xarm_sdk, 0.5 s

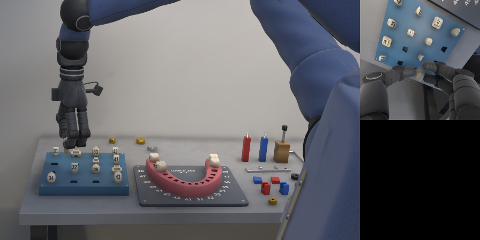R 758 -456 907, 1 0 -100, -74 68 -1, 13, tips 0 -20 159, 15 14 159, -15 18 160. Base. Camera 94 777 1420, 27 -92 -30, -95 -31 7
arm.set_servo_cartesian([757.6, -455.5, 907.4, -179.3, 0.5, -132.6])
arm.set_gripper_position(74)
arm.move_thumb(0.0, -20.1, 158.6)
arm.move_index(15.2, 13.6, 159.1)
arm.move_middle(-15.2, 17.6, 160.3)
base.move(0.0, 0.0, 0.0)

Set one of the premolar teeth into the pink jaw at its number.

arm.set_servo_cartesian([615.3, -496.0, 908.3, -179.9, 0.4, -164.3])
arm.set_gripper_position(0)
arm.move_thumb(0.0, -17.4, 157.3)
arm.move_index(15.2, 14.2, 159.1)
arm.move_middle(-15.2, 12.7, 158.2)
base.move(0.0, 0.1, 0.0)
